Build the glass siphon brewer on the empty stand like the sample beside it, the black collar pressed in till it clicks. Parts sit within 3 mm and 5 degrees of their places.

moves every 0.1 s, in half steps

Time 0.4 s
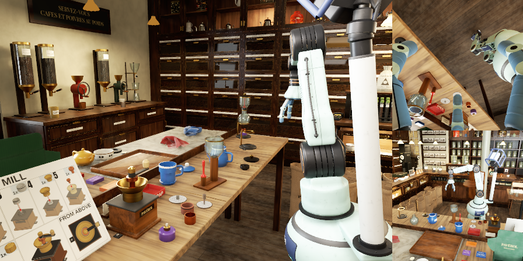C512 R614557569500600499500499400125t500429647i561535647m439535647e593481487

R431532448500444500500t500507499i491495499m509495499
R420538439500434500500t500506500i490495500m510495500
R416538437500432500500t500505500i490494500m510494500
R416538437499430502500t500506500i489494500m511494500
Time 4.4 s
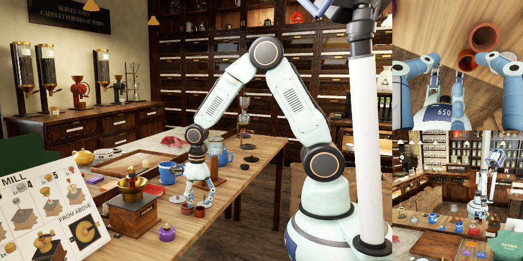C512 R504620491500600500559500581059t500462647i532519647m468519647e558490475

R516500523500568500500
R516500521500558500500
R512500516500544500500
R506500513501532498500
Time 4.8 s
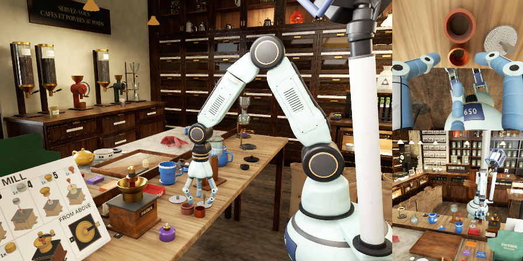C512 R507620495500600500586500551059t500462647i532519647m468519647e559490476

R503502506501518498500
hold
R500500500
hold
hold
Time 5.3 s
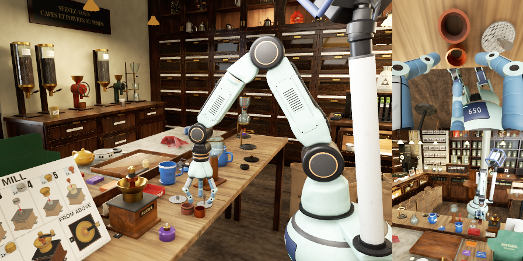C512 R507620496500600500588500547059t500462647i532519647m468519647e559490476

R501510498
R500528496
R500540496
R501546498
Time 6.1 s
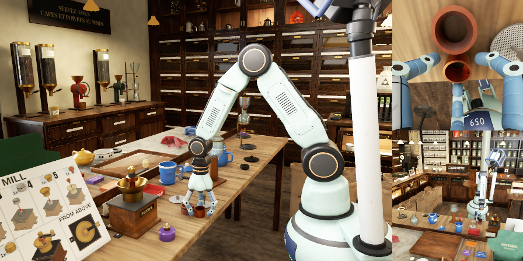C512 R507632495501600500588500547059t500462647i532519647m468519647e551495479

hold
R500500500t500501500i499499500m501499500
Rt500505500i495497500m504497500
hold
Rt500505500i495497500m504498500
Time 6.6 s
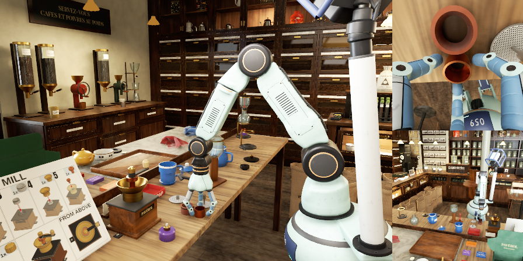C512 R507632495500600500588500547050t500467646i528516647m471516647e551495479

Rt500505500i495497500m505498500
Rt500505500i495497500m504498500
Rt500505500i495497500m504498500
Rt500500501i499500500m504497500
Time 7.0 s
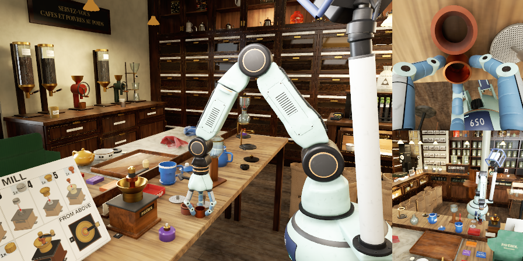C512 R507632495500600500588500547040t500472647i524514647m476514647e551495479

Rt500499500m504497500
Rm504497500
Rt500507498i493495498m505498498
Rt500512496i487492495m510495495
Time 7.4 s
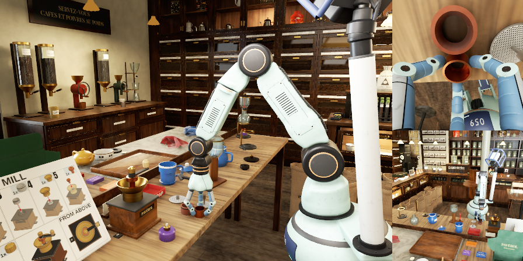C512 R507632495500600500588500547038t500472647i523514647m479512647e551495479

Rt500513495i484491493m512493493
R500488500t500512496m512493494
R499466497i486490493m511493495
R489444487500496500500
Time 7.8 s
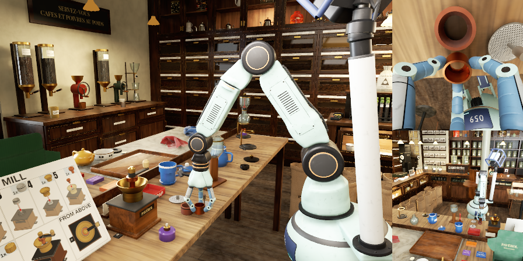C512 R507628495500600500588500547036t500473646i522514646m479512646e553494478

R479432469500488500500i487490494
R465432452500480500500
R456442437500474500500
R447458428500472500500t500513496i486489494m512493495
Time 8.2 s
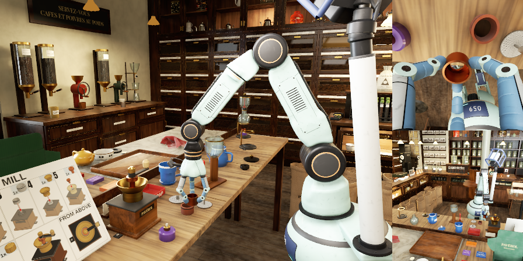C512 R499614484500600501579500561036t500472647i522514646m479512646e559489472

R443470423500470500500t500514495i484488493m514492494
R443480423498468499500t500513495i486489493m512493495
R442486420497466501500t500512496i487490494m511494496
R447496428497470501500t500513495i486489493m512493495
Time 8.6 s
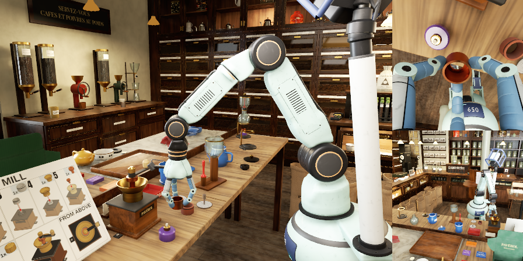C512 R487609467500600500563500578036t500473647i522514647m479512646e555491467

R456508437500474500500t500514495i484488492m514492494
R468516456500482500500t500516494i482487491m516491492
R480524475499490502500t500512496i487489494m511494495
R492520490
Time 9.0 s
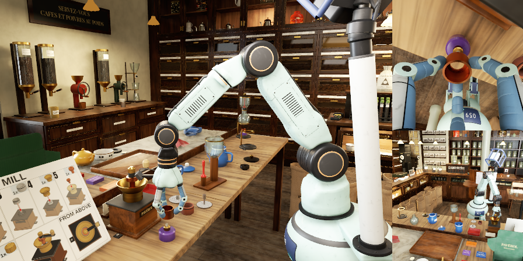C512 R481613459500600501553499585036t500472647i522514647m479512646e548495464

hold
hold
R502502501
R498518503
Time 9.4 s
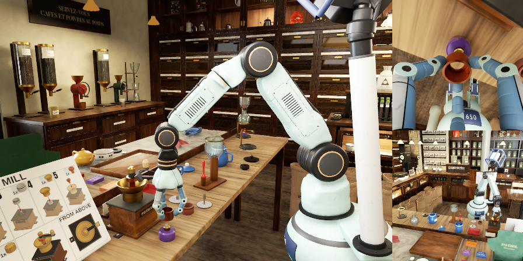C512 R481614459500600500553500585036t500472647i522514647m479512646e548496464

R494536506
R494540506
R498536503
R502526501
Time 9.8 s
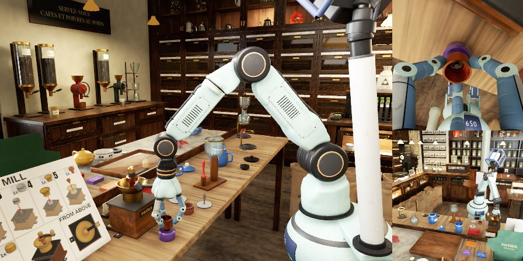C512 R480623460500600500553500585036t500472647i522514647m479512646e543499464

R500520500
R500510500
R500504500
hold
hold
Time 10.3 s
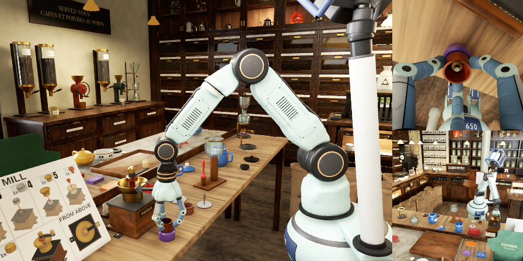C512 R480624460500600500553500584036t500472647i522514647m479512646e542501464

R500500500t500506498i493494497m505497498
R500498500t500500501i499500500m501500500
Rt500498500i502501500m498501500
R500498500t500496500i503502500m497502500
R500498500494500503500t500490499i509505500m490506500
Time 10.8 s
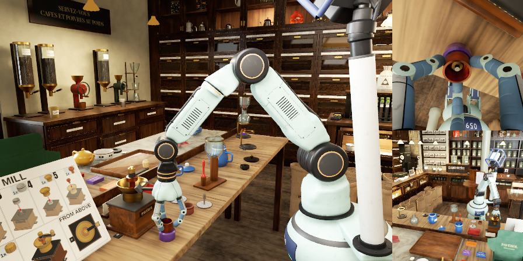C512 R480624459500600500553501585043t500468647i525516647m476514646e542500464

R500498500488500509500t500479499i519510499m480511500
R501498503480502514500m482511500
R501500503475504520500t500490500m488507500
R502500504472504521500i505502500
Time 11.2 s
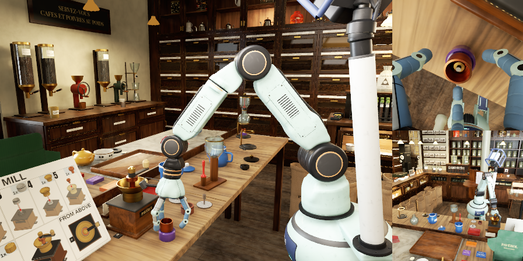C512 R480624459488598484554520582083t500449647i542525646m458524646e545498467

R502502504472502521500
R502504504472502521500
R502506504472504521500
R501506503470504520500
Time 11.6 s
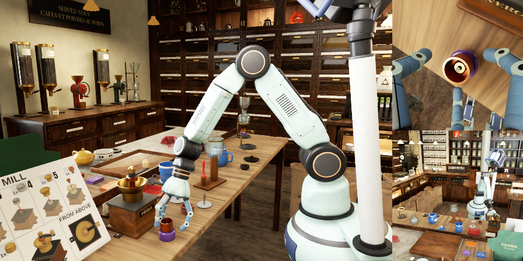C512 R480625459473589464551545574085t500449647i544525647m457525646e547497472

R499508502469502521500
R499510502469502521500
R500510500469502521500
R500510500470502520500
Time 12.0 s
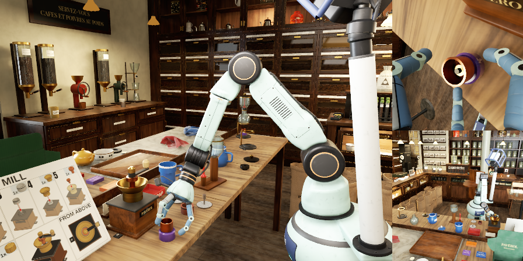C512 R479626459460574446543567560085t500449647i544525647m457525646e543501479

R499510502472502521500
R499510502476502518500
R500510500481502512500
R500506500486500508500
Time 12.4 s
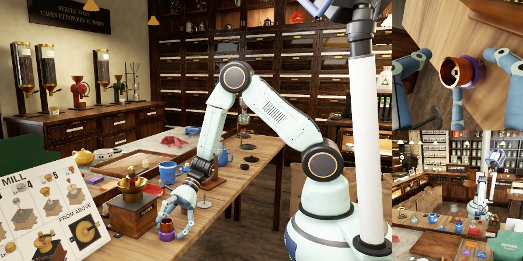C512 R479628459451559436536581547085t500449647i544525647m457525646e537508485

R500504500492500507500
hold
hold
hold
R500500496
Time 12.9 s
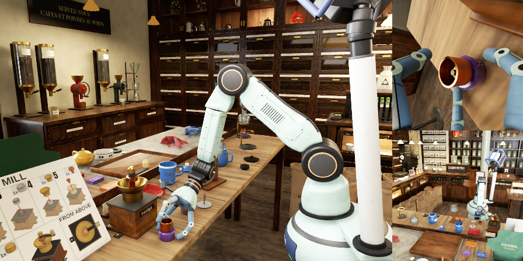C512 R479628459450556434534583545085t500449647i544525647m457525646e536510487

R498498492
hold
hold
hold
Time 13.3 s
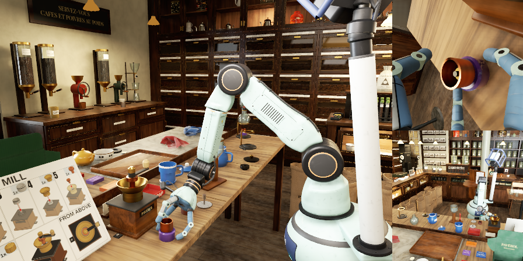C512 R479627458450556434534583545085t500449647i544525647m457525646e536510486

Rt500487500i488493500m511494500
Ri494497503m506496503
Rt500478496i494496503m506496503
Rt500477494i494496503m506496503
